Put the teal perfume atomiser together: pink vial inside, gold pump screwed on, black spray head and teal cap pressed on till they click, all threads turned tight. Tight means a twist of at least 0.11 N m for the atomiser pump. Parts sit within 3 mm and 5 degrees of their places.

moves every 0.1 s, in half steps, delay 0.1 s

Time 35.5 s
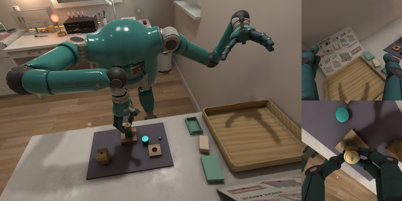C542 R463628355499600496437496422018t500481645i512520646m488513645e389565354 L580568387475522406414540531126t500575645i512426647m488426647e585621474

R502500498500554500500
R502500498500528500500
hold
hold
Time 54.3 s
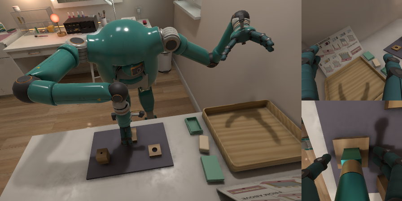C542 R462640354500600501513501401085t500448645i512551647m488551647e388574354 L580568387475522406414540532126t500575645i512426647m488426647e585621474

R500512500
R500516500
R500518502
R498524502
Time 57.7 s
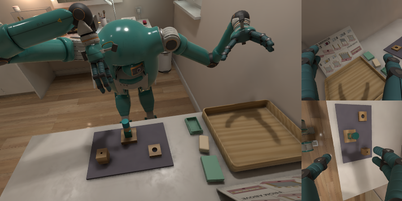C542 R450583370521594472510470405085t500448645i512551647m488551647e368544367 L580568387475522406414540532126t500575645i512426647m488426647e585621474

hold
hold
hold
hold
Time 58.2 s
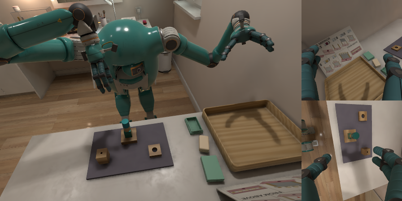C542 R450583370521594473510470405085t500448645i512551647m488551647e368544367 L580568387475522406414540532126t500575645i512426647m488426647e585621474

done
